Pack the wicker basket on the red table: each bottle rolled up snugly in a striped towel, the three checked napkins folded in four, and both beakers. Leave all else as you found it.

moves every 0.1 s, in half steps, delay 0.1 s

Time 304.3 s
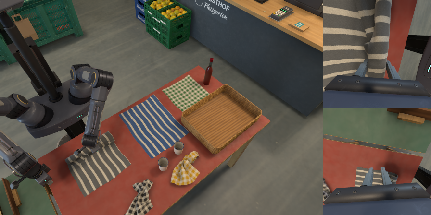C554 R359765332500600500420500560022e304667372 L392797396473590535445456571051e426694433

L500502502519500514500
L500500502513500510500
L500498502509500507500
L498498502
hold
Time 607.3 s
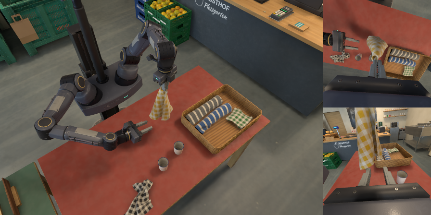C554 R481748404577528558560500420036e359722383 L502698424500600500572500569002e484665496

R502496504 L498500504500516500500
R502498504502500498500 L498498504500510500500
R502498504
hold
hold
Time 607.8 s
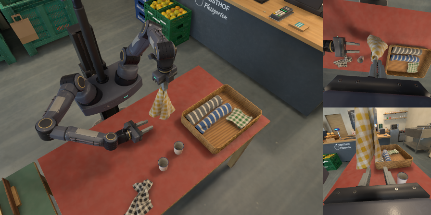C554 R482748404577526558560500420036e359723383 L502698424500600500578500563002e484665496

hold
hold
hold
hold
hold
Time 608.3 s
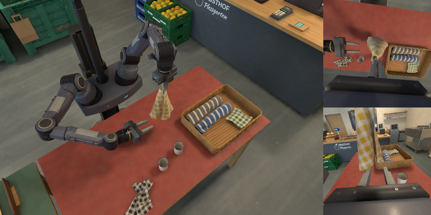C554 R482748404577526558560500420036e359723383 L502698424500600500578500563002e484665496

hold
hold
hold
hold
hold
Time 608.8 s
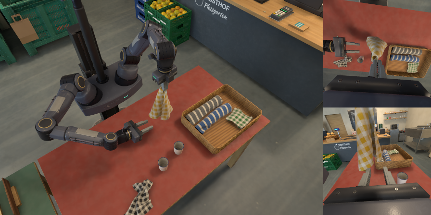C554 R482748404577526558560500420036e359723383 L502698424500600500578500563002e484665496

hold
hold
hold
hold
hold
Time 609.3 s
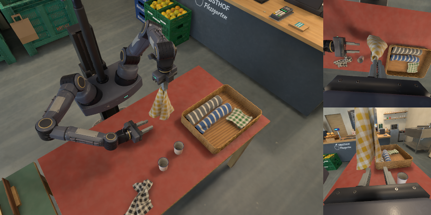C554 R482748404577526558560500420036e359723383 L502698424500600500578500563002e484665496

hold
hold
hold
hold
hold
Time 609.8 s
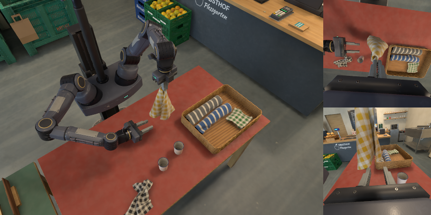C554 R482748404577526558560500420036e359723383 L502698424500600500578500563002e484665496

hold
hold
hold
hold
hold
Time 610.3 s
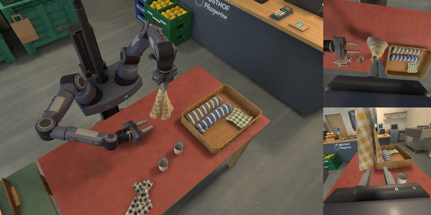C554 R482748404577526558560500420036e359723383 L502698424500600500578500563002e484665496

hold
hold
hold
R502498502
R506498503
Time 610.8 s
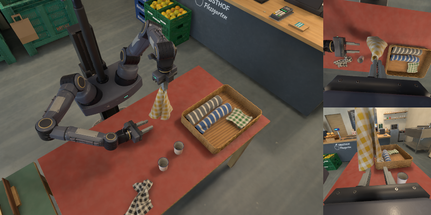C554 R482748404577526558560500420036e360723383 L502698424500600500578500563002e484665496

R510498503500500498500
R514496504502500496500
R517496506502500496500
R519498508502500496500
R521498508502500496500
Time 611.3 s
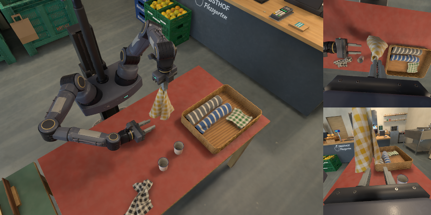C554 R486748405578523559560500420036e363726383 L502698424500600500578500563002e484665496

R521498510
R521500514500500498500
R518502516
R518502516
R517502514
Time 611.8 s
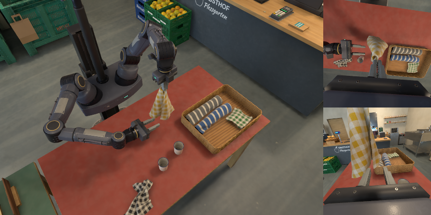C554 R492748408578521559560500420036e368727382 L502698424500600500578500563002e484665496

R515500514
R511500511
R507500507
R506500505
hold
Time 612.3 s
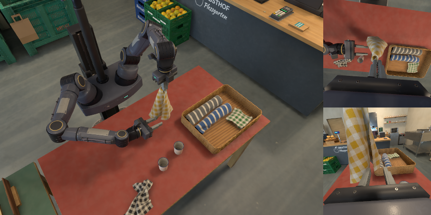C554 R495748410578521559560500420036e371728383 L502698424500600500578500563002e484665496

hold
hold
hold
hold
hold
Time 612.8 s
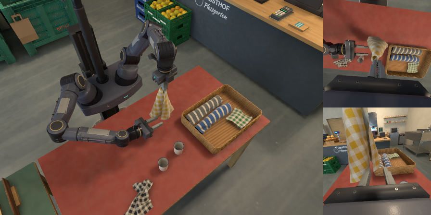C554 R495749410578521559560500420036e371728383 L502698424500600500578500563002e484665496

hold
hold
hold
hold
hold
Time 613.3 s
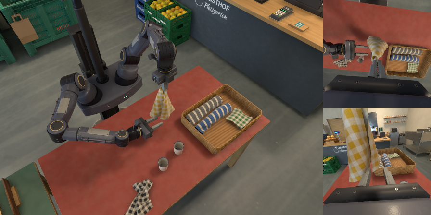C554 R495749410578521559560500420036e371728383 L502698424500600500578500563002e484665496

hold
hold
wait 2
R503500506
R507500511
R513500513
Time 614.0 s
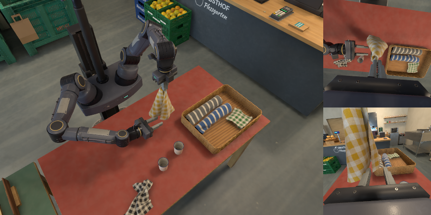C554 R496749411578521559560500420036e372728383 L502698424500600500578500563002e484665496

R518500516
R520502516
R518502516
R518500518
R518500518
